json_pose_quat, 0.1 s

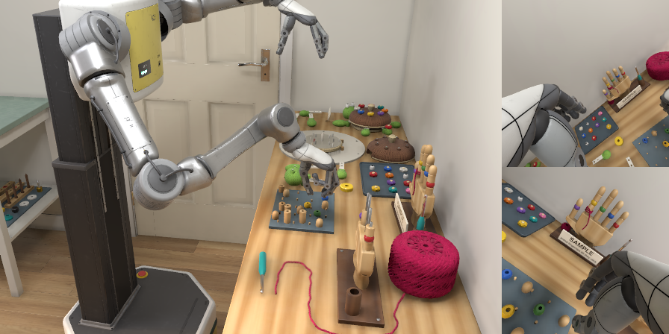R 645 -134 117, 1 1 -100, 100 8 1, 22, tips 15 32 134, 26 70 136, 6 69 136, -11 43 71. L 556 85 440, 0 0 -100, -100 0 0, 104, tips 9 10 133, 25 -112 135, 6 -113 135, -11 -113 131. Base. Camera 720 -1289 731, -20 88 -43, 98 22 0
{"right": {"position": [0.645, -0.134, 0.117], "rotation": [0.002, 0.678, 0.735, 0.008], "gripper": 0.022, "thumb": [0.015, 0.032, 0.134], "index": [0.026, 0.070, 0.136], "middle": [0.006, 0.069, 0.136], "ring": [-0.011, 0.043, 0.071]}, "left": {"position": [0.556, 0.085, 0.440], "rotation": [0.000, 0.707, -0.707, -0.002], "gripper": 0.104, "thumb": [0.009, 0.010, 0.133], "index": [0.025, -0.112, 0.135], "middle": [0.006, -0.113, 0.135], "ring": [-0.011, -0.113, 0.131]}, "base": [0.000, 0.000, 0.000]}

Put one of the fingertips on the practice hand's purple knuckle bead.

{"right": {"position": [0.616, -0.104, 0.100], "rotation": [0.001, 0.733, 0.680, 0.001], "gripper": 0.021, "thumb": [0.016, 0.031, 0.134], "ring": [-0.011, 0.043, 0.070]}, "left": {"position": [0.556, 0.086, 0.440]}}
